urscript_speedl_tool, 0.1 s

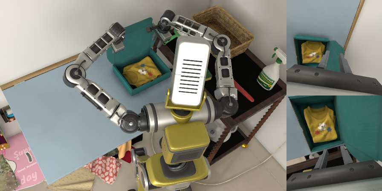R 158 1246 1211, -16 97 16, -55 -22 81, 40. L -77 1189 1099, -13 92 36, -51 -38 78, 31. Base. Camera 1460, 6 82 56, 100 -7 0

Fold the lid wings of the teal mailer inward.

speedl(in_tool([-0.094, 0.088, -0.111, -0.27, 0.06, -0.01]), a=5) # right
rq_move(175) # right
speedl(in_tool([-0.005, 0.043, 0.009, 0.00, 0.00, 0.00]), a=5) # left
rq_move(183) # left
set_base([0.000, 0.000, 0.00])
